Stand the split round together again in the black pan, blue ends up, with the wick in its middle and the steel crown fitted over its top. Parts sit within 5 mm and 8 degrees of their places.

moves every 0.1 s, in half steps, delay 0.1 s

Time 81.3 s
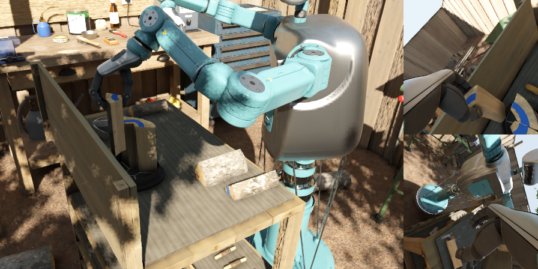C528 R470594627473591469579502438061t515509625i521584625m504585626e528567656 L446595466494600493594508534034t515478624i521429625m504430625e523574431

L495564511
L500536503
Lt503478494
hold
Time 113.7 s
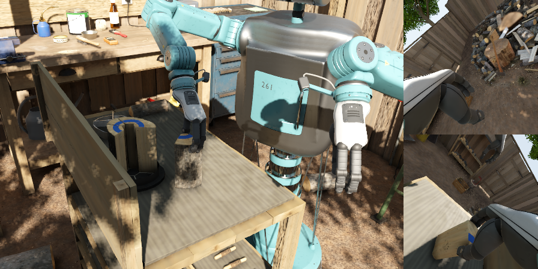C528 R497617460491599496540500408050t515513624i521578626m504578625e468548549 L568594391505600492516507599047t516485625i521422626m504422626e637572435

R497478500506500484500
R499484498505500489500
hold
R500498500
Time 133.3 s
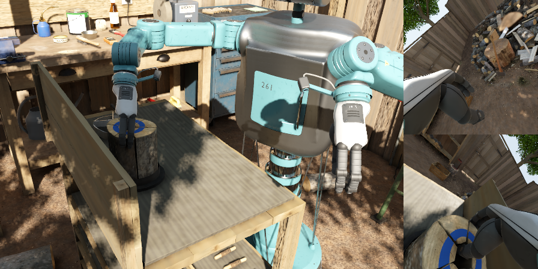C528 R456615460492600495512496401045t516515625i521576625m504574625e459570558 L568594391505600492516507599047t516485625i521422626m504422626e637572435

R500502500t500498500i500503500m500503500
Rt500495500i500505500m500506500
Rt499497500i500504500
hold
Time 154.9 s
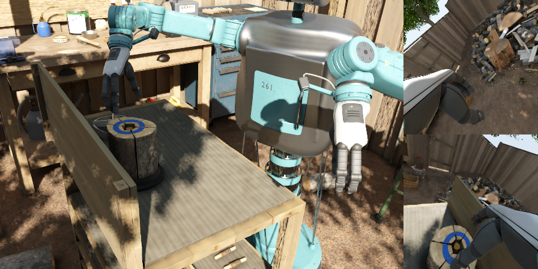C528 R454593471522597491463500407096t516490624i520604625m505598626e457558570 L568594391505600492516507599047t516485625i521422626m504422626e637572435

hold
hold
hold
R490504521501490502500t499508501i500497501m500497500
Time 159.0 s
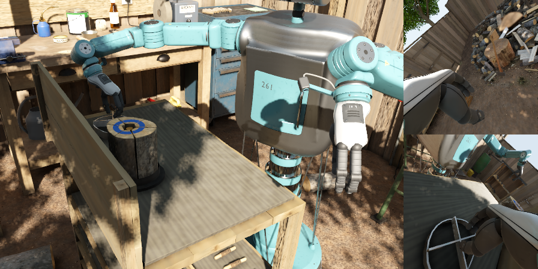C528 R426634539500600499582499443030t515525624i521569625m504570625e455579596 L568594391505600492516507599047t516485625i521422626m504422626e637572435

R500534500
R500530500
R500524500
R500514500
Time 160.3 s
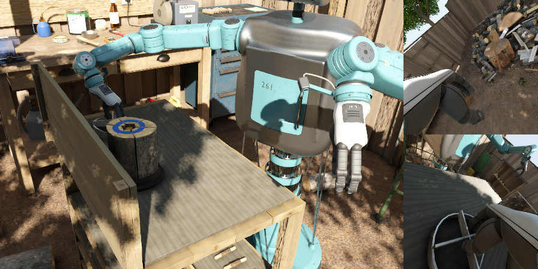C528 R426643539500600500582500442022t515528624i521565625m504567625e456582594 L568594391505600492516507599047t516485625i521422626m504422626e637572435

Rt500498500i500496500
Ri500496500
R500500500i500496500
Ri500495500
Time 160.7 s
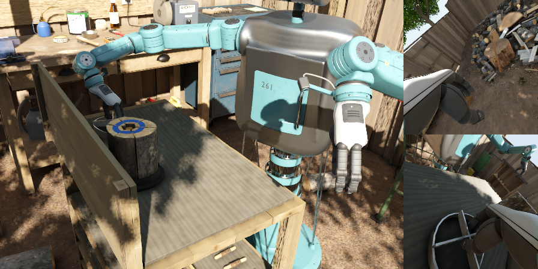C528 R426643539500600500582500442021t515528624i521560625m504569625e456582594 L568594391505600492516507599047t516485625i521422626m504422626e637572435

Rt501505499i500498499m500498499
Rt501514497i499493497m500495499
Rt502522494i499488495m500493498
Rt501514496i499492497m500496499
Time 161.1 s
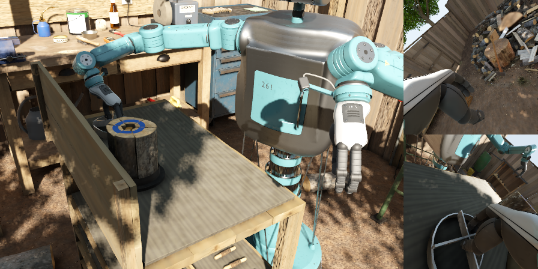C528 R425643539500600500582500442017t515530624i521557625m504568625e456582594 L568594391505600492516507599047t516485625i521422626m504422626e637572435

Rt501513496i500491497m500495499
Rm500494498
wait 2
R500492500
R500482500
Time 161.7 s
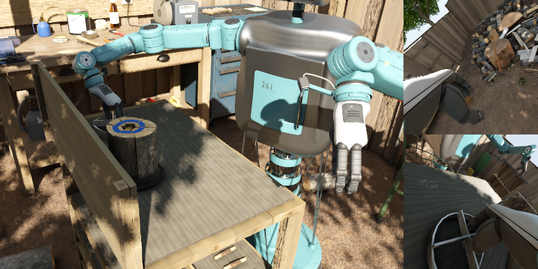C528 R426643539500600500582500442015t516531624i521556625m504567625e456582594 L568594391505600492516507599047t516485625i521422626m504422626e637572435

R500464500t500515495
R500454500t500517494i499490496m500494498
R500462500t501520493i499488495m500493498
Rt501520493
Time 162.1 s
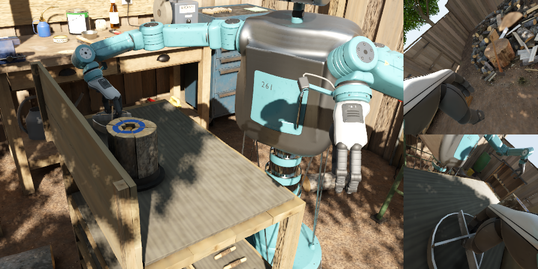C528 R425636539500600500582500442014t516532624i521556625m504567625e456580595 L568594391505600492516507599047t516485625i521422626m504422626e637572435

hold
hold
R505482487500516500500
R512468475500532500500
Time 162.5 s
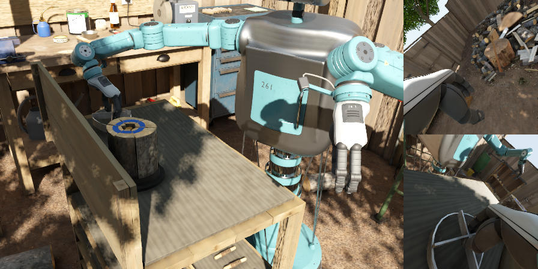C528 R425635539500600500581500441014t516532624i521556625m504567625e455579595 L568594391505600492516507599047t516485625i521422626m504422626e637572435

R514460471500540500500e508480536
R514462471500542500500e507480534
R514462471498542501500
R514462471498540501500
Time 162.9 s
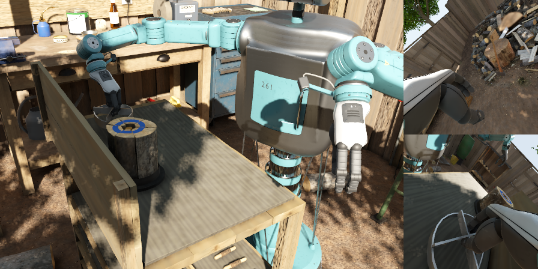C528 R428628533500600500561500421014t516532624i521556625m504566625e457576601 L568594391505600492516507599047t516485625i521422626m504422626e637572435

R513460469500540500500
R514462471499540498500
R514462471499540498500
R514464471500540500500
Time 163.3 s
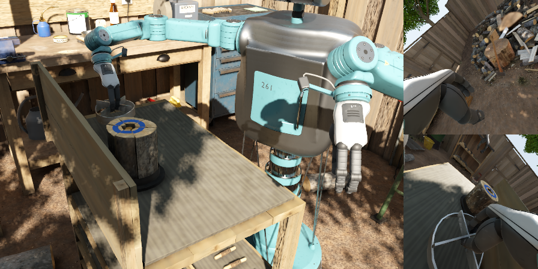C528 R431621526500600500536500407014t516532624i521556625m504566625e458574606 L568594391505600492516507599047t516485625i521422626m504422626e637572435

R513462469500540500500
R513462469500540500500
R514460471498542501500
R514462471500542500500t500520493m500492497
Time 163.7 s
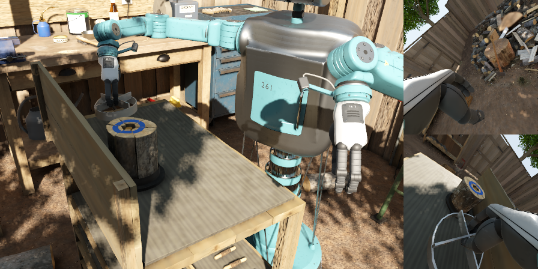C528 R433614520500600500508500400014t516532624i521556625m504566625e458573608 L568594391505600492516507599047t516485625i521422626m504422626e637572435

R514462471499540498500
R514464471499540498500
R514462471500540500500
R514462471500540500500e494478477
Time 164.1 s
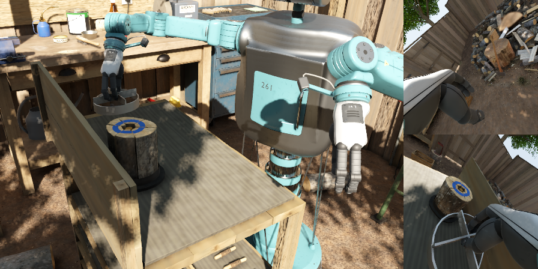C528 R436607514500600500479500402014t516532624i521556625m504566625e458571607 L568594391505600492516507599047t516485625i521422626m504422626e637572435

R513462469500542500500
R513462469500542500500
R514464468500540500500
R515464470500540500500
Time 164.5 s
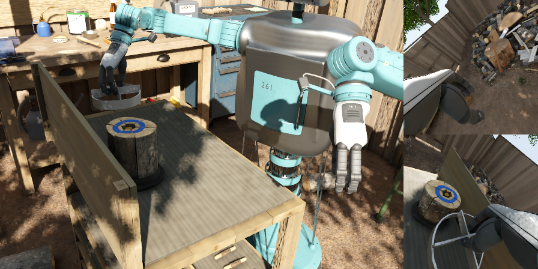C528 R438599508500600500452500412014t516532624i521556625m504566625e457567601 L568594391505600492516507599047t516485625i521422626m504422626e637572435

R514466468500540500500
R516466467499540498500
R516470464499540498500
R517474461500542500500
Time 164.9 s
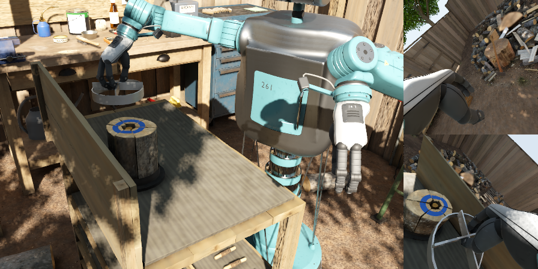C528 R441593501500600500429500430014t516532624i521556625m504566625e456562591 L568594391505600492516507599047t516485625i521422626m504422626e637572435

R519478460501542502500e507468429
R519482460500540500500e510468434
R519484457498540501500
R519488457500540500500
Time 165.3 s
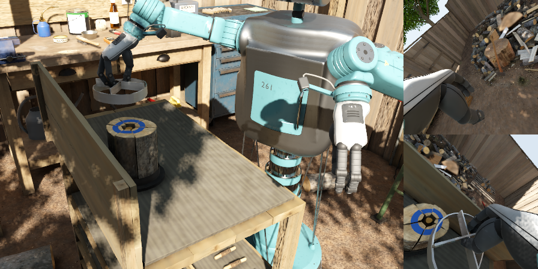C528 R445589493500600500412500453014t516532624i521556625m504566625e457556578 L568594391505600492516507599047t516485625i521422626m504422626e637572435

R519490457500540500500
R519494457500540500500
R519496457500540500500
R521498456500540500500
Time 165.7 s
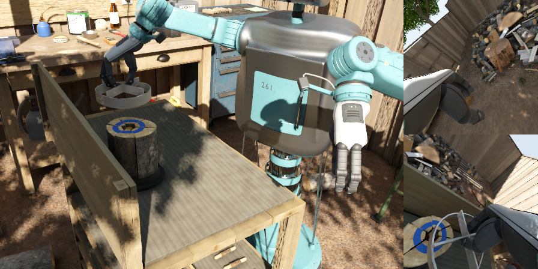C528 R449588484500600500402500481014t516532624i521556625m504566625e461553562 L568594391505600492516507599047t516485625i521422626m504422626e637572435

R521502456500540500500e539488426
R520506459500540500500e546480429
R516516464500538503500e547478435
R514528471500534503500t499520492i499489495m500492496e540492445
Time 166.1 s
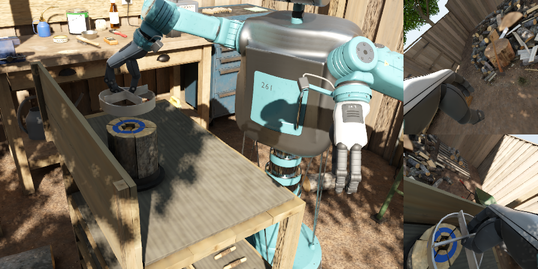C528 R453589475501600500400501510014t516532624i521556625m504566625e468550546 L568594391505600492516507599047t516485625i521422626m504422626e637572435

R508542480500522500500e521510468
R504550492e502522486
R500536497e497514500
R500512500e497506500
